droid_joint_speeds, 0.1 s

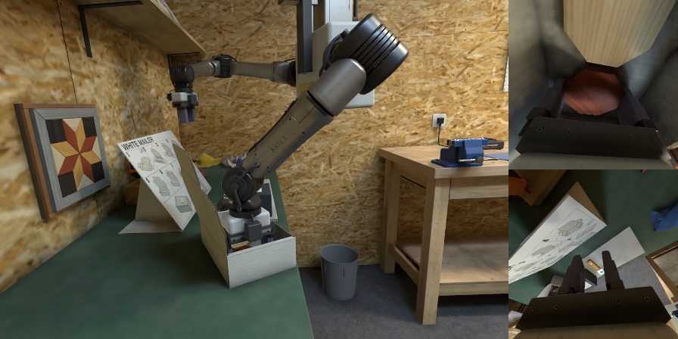R joints 104 33 -108 95 100 -78 102, 552 -150 306, 0 0 -100, -67 -74 0, 30. L joints 78 63 -123 91 82 -47 -45, 439 458 17, 0 0 -100, -98 -21 0, 82. Torso joints 473. Base. Camera 528 1013 343, -20 -95 -22, -98 21 -6

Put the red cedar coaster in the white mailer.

[0.00, 0.00, 0.00, 0.00, 0.00, 0.00, 0.00, 0.68, 0.00, 0.00, 0.00, 0.00, 0.00, 0.00, 0.00, 0.00, 0.000, 0.000, 0.000, 0.00]
